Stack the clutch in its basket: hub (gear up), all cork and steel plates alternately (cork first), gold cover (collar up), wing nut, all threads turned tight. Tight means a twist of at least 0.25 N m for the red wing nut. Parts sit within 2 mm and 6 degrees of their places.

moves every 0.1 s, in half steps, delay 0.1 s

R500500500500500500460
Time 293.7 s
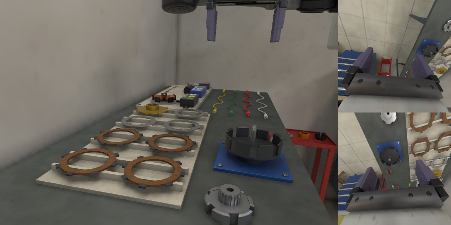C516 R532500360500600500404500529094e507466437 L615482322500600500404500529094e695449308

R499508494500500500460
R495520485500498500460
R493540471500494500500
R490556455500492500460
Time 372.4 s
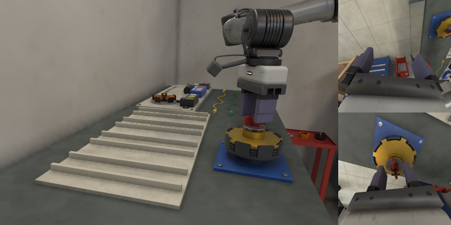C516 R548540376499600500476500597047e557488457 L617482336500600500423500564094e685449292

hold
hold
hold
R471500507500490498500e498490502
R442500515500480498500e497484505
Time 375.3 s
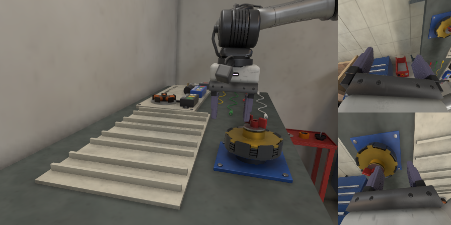C516 R535540379500600500402500522056e556484456 L617482336500600500423500564094e685449292

R527500536500476500500
R531500517500476500500
R531500494500476500500
R533502478502476498500
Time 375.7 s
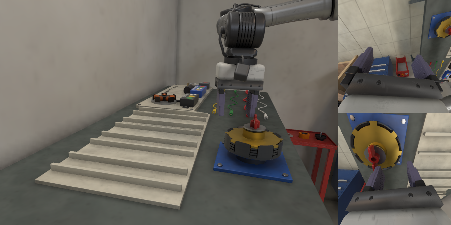C516 R541540385499600500400499502056e557483464 L617482336500600500423500564094e685449292

R531502456502476498500
R525500445500476500500
R515500459
R505500481500496500500
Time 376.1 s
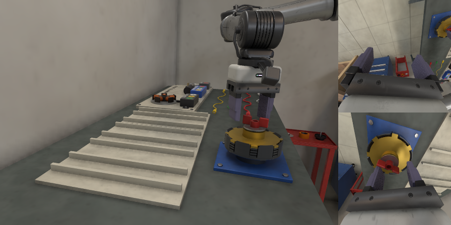C516 R546540377500600500401500487056e556485458 L617482336500600500423500564094e685449292

hold
hold
hold
hold
R499500474498490500500
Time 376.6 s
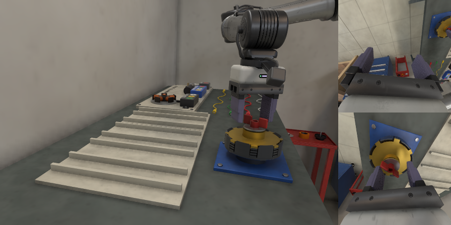C516 R546540375500600500401500486056e556485456 L617482336500600500423500564094e685449292

R497500448498480500500
R491500441500476500500
R482500455500476500500
R474500478500476500500
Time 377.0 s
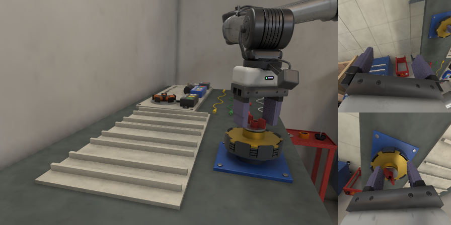C516 R545540366500600500404500472056e556487446 L617482336500600500423500564094e685449292

R465500500500476500500
R463498519500476502500
R464498535498476502500e497486527
R472500546500476500500e499486539
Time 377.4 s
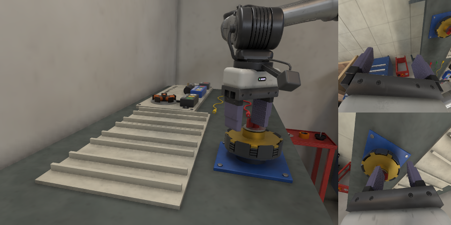C516 R539540366500600500410500457056e556486446 L617482336500600500423500564094e685449292

R479500553500474500500e500486543
R496502545500474500500
R512502532500476500500
R528502517500476500500
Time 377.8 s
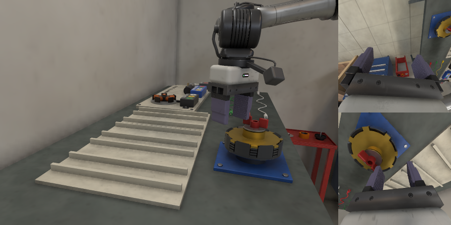C516 R535540376500600500419500441056e556484454 L617482336500600500423500564094e685449292

R540500505500476500500
R551502489502476500500
R556502472502476500500
R555502457500476498500
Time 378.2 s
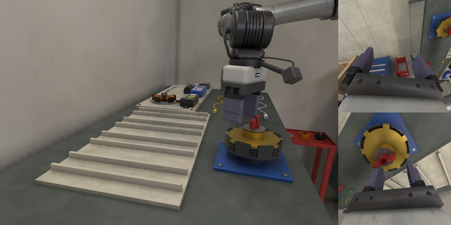C516 R542540377499600500431499428055e556483457 L617482336500600500423500564094e685449292

R550500448500476498500
R531500450500476500500
R513498457500476500500
R492498467500476500500
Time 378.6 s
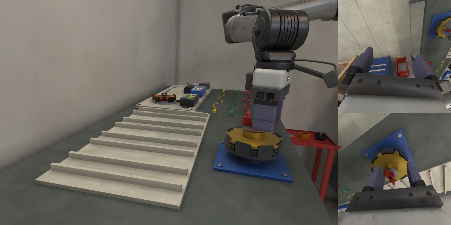C516 R552541366500600500447500415056e556486446 L617482336500600500423500564094e685449292

R477500476498476500500
R461500489498476500500
R450500503500476500500
R448500516500476502500
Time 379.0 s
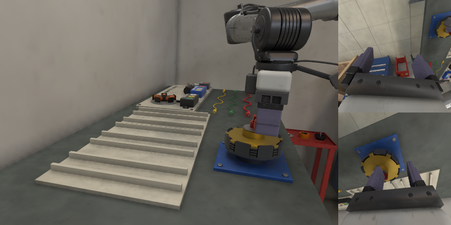C516 R547541362501600500463500407056e556486443 L618482336500600500423500564094e685449292

R451498523500476502500
R467498530500476500500
R486500533500476500500
R508502533500476500500e498486533
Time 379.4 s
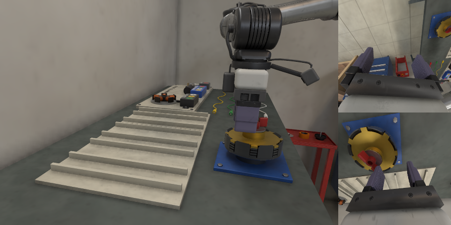C516 R538540366500600500479500402056e555485446 L617482336500600500423500564094e685449292

R526502530500476500500
R545502524500474500500
R562502517502474500500
R570502508502476500500
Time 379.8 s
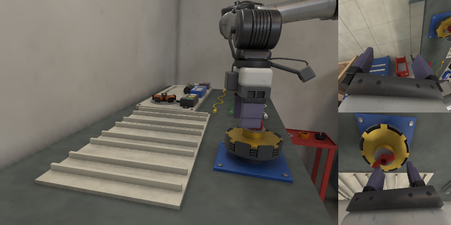C516 R543540372500600499497499400056e555483453 L617482336500600500423500564094e685449292

R568502496500478500500
R543502488500486498500
R514500485
R489500496
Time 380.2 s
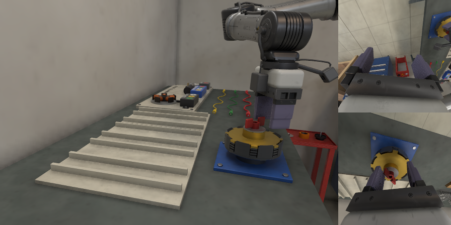C516 R556541372500600500512500401056e555484453 L617482336500600500423500564094e685449292

R475498511
R466500525
R464500527
R477500516
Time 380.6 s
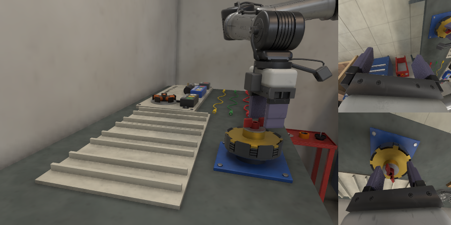C516 R551541374500600500513500401056e556483455 L617482336500600500423500564094e685449292

hold
hold
hold
R500500502500500502460
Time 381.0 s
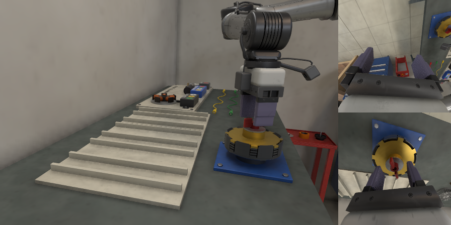C516 R548541376500600500512500401056e556483457 L617482336500600500423500564094e685449292

R500500500500500500460
R500500500500500500460
hold
R500500500500500500460
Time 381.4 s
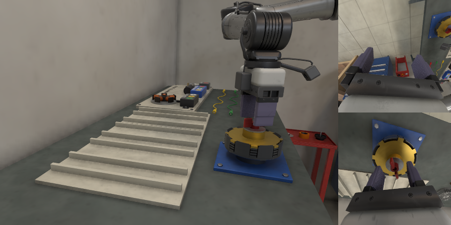C516 R548541376500600500512500401051e556483457 L617482336500600500423500564094e685449292

R500500500500500500460
R500500500500500500467
hold
hold
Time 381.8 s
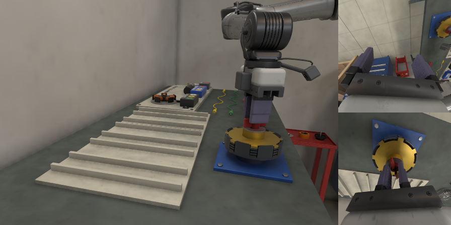C516 R548541376500600500513500401016e556483457 L617482336500600500423500564094e685449292

hold
hold
hold
R500500500500504500500
R500500500500524500500
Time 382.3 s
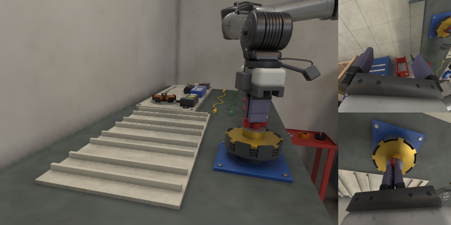C516 R548541376500600500512500401005e556483457 L617482336500600500423500564094e685449292

R500500500500548500500
R500500500500568500500
R500500500500580500500
R500500500500584500500e500498500
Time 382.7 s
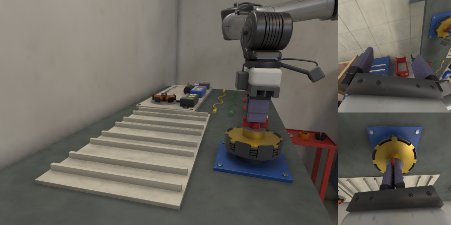C516 R548541376500600500481500402005e556483457 L617482336500600500423500564094e685449292

R500500500500586500500
R500500500500586500500
R500500500500586500500
R500500500500586500500
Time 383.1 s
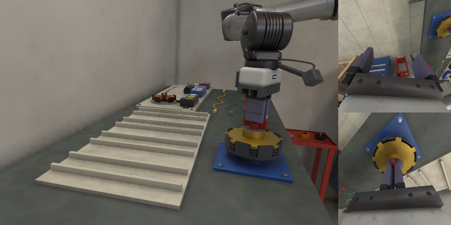C516 R548541376500600500426500432005e556484457 L617482336500600500423500564094e685449292

R500500500500586500500
R500500500500586500500
R500500500500584500500
R500500500500576500500e500498500
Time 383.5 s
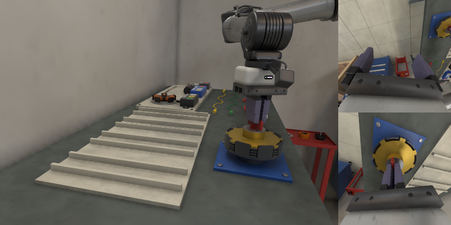C516 R548541376500600500400500496005e557486457 L617482336500600500423500564094e685449292

R500500500500564500500
R500500500500538500500
R500500500500516500500
hold
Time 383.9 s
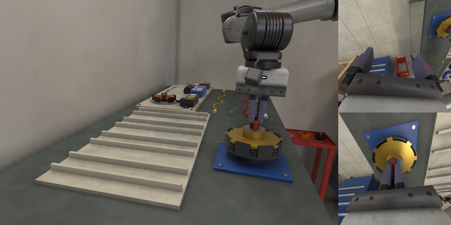C516 R548541376500600500405500530005e556486457 L617482336500600500423500564094e685449292

hold
R500500500500504500517
hold
hold
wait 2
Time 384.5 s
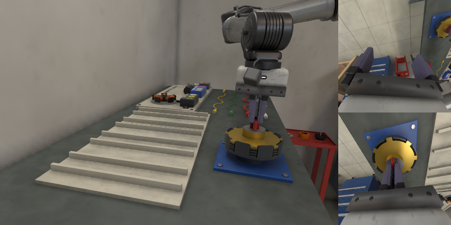C516 R548541376500600500405500532009e556486457 L617482336500600500423500564094e685449292

hold
R500498498500500500538
R500484500
R500466500
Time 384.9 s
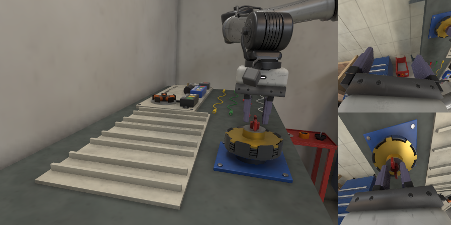C516 R548541376500600500406500533031e556486457 L617482336500600500423500564094e685449292

R498442500
R498422500
R500410500
R500414500
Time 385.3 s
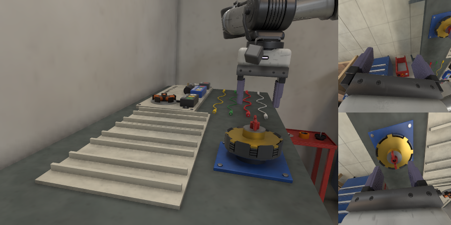C516 R548527376500600500405500533060e555480457 L617482336500600500423500564094e685449292

R500434500
R500454500
R500478500
hold
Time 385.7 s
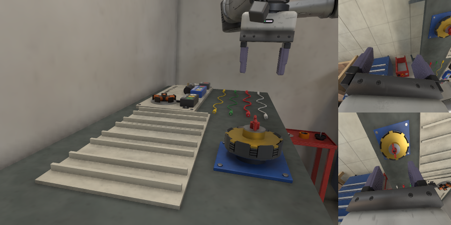C516 R548514376500600500406500533060e555477457 L617482336500600500423500564094e685449292

hold
hold
hold
hold
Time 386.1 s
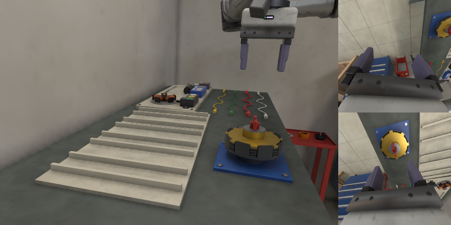C516 R548513376500600500405500533060e555477457 L617482336500600500423500564094e685449292

hold
hold
hold
hold
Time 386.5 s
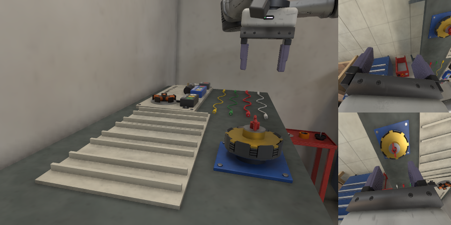C516 R548513376500600500405500533060e555477457 L617482336500600500423500564094e685449292

done
